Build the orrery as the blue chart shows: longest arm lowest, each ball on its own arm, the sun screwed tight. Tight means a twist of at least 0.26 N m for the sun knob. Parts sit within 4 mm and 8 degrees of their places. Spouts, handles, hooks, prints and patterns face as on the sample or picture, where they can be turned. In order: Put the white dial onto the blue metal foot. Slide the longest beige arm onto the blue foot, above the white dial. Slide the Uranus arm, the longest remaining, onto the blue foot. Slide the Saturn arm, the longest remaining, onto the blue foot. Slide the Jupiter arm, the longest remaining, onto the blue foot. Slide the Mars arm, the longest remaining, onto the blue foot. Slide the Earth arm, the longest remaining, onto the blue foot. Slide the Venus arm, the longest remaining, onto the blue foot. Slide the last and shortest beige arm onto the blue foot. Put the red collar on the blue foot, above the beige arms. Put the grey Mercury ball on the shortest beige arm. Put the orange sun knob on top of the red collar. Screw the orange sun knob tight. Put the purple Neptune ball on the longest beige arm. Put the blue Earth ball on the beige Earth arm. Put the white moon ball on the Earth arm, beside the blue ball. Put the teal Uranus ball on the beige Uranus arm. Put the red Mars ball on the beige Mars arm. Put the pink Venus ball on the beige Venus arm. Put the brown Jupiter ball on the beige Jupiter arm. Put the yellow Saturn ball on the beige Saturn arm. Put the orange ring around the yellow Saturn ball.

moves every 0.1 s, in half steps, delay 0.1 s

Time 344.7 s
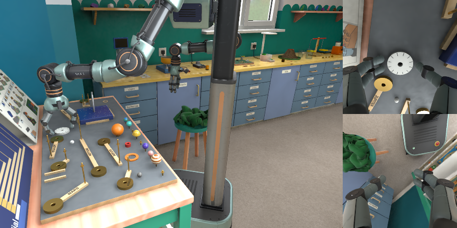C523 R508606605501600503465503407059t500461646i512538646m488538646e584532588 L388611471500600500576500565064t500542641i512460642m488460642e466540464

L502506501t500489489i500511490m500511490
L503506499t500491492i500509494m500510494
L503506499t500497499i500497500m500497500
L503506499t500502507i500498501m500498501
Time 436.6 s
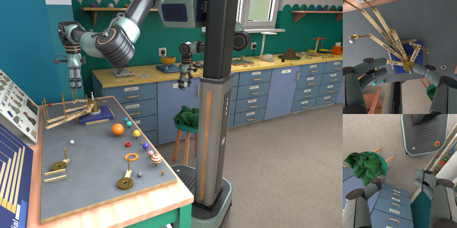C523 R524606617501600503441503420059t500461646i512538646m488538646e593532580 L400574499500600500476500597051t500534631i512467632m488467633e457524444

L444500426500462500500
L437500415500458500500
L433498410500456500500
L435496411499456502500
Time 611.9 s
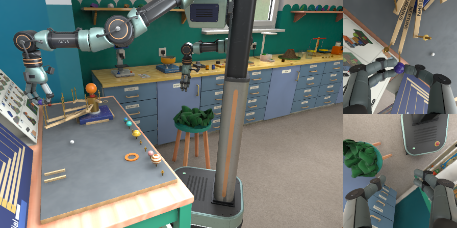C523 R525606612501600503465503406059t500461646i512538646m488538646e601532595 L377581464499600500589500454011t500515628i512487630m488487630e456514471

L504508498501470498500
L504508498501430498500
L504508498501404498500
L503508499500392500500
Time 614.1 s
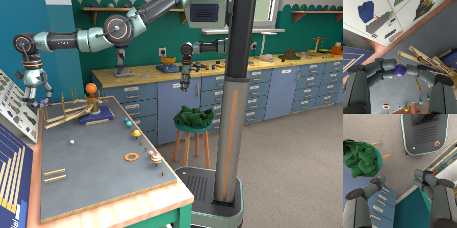C523 R524606612501600503465503406059t500461646i512538646m488538646e601532595 L377583464500600500524500597017t500519629i512485630m488485630e456514472

Lt500501500
Lt500499500i500498500m500498500
Lt500499500
L502494501t500500501i500498501
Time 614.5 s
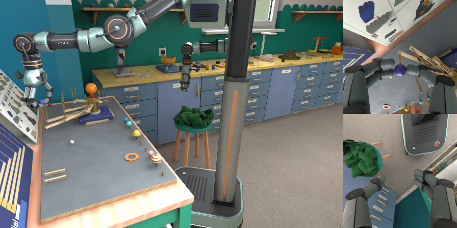C523 R525606612501600503465503406059t500461646i512538646m488538646e601532595 L377582464500600500524500597022t500521629i512482630m488481630e456514471

L502486501
L503478499
L504476500m500500501
L504474500
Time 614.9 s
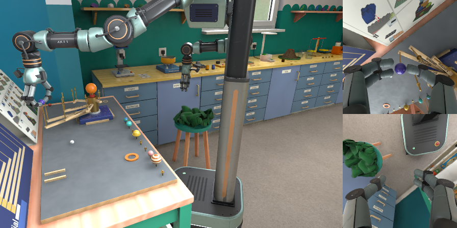C523 R525606612501600503465503406059t500461646i512538646m488538646e601532595 L377580464500600500524500597023t500521630i512481631m488481630e456514471

L504472500
L514466504500506500500
L532460513500512500500
L550464519498518499500m500499500
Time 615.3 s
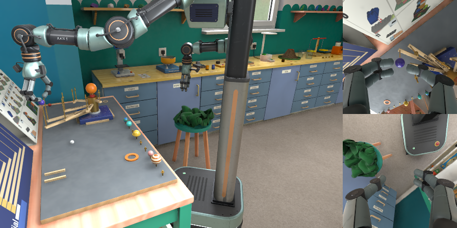C523 R525606612501600503465503406059t500461646i512538646m488538646e601532595 L378575464500600500525500597023t500521630i512481631m488480631e457516470

L562476521500524500500
L557490521500522500500
L542498516500516500500
L532500513500514500500
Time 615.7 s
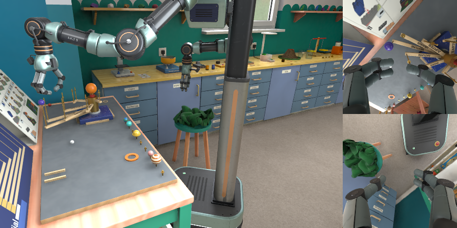C523 R525606612501600503465503406059t500461646i512538646m488538646e601532595 L389570468500600500539500592024t500521630i512481631m488480631e467526466

L537502513501516498500
L552506518501520498500
L571512525500528500500
L591520532500534500500
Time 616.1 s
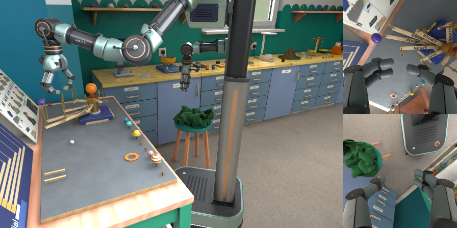C523 R524606612501600503465503406059t500461646i512538646m488538646e601532595 L396571471500600500549500587024t500521630i512480631m488480631e473531464

L597524536500538500500
L599532537501540498500
L599540537501540498500
L596546535501538498500
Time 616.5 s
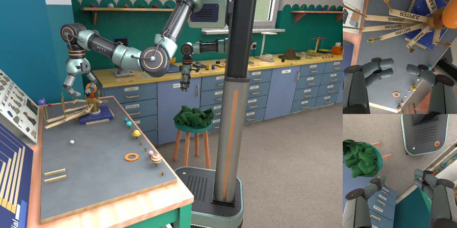C523 R525606612501600503465503406059t500461646i512538646m488538646e601532595 L415576478499600500570501571024t500521630i512480631m488480631e489540460

L593550536500538500500
L593554536500538500500
L590556534500534500500
L583554529501532498500
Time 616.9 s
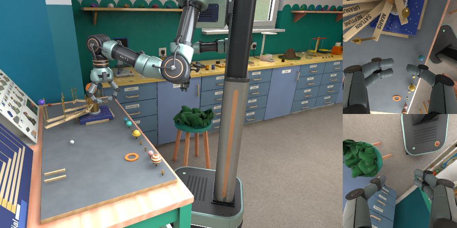C523 R525606612501600503465503406059t500461646i512538646m488538646e601532595 L434586485499600500587501549024t500521630i512480631m488480631e508546462

L573548526501528498500
L554536519500522500500
L537526513500514500500
L517514506500508500500
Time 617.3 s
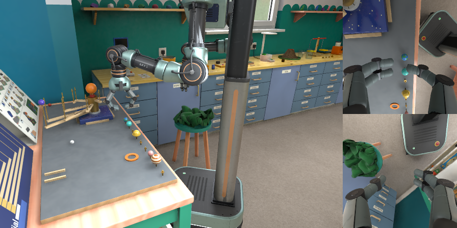C523 R525606612501600503465503406059t500461646i512538646m488538646e601532595 L450597491500600500595500530024t500521630i512480631m488480631e525549468

L507510504
L502506501
hold
hold
